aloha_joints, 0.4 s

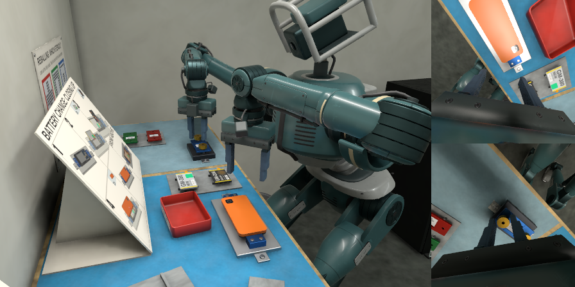R joints -45 116 66 135 115 -90 -152, 298 -232 47, 0 -1 -100, -64 77 -1, 31. L joints 116 37 -90 118 -65 94 -66, 347 105 81, 1 0 -100, 53 -85 0, 70. Torso joints 133. Base. Camera 755 670 442, -46 -80 -39, -86 50 -1
[2.017, 0.640, -1.570, 2.056, -1.139, 1.637, -1.155, 0.64, -0.780, 2.029, 1.150, 2.358, 2.009, -1.563, -2.661, 0.28, 0.133, 0.000, 0.000, 0.000]

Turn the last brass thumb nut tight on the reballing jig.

[2.015, 0.640, -1.571, 2.057, -1.140, 1.636, -1.155, 0.64, -0.740, 2.040, 1.101, 2.355, 2.020, -1.543, -2.047, 0.17, 0.133, 0.000, 0.000, 0.000]
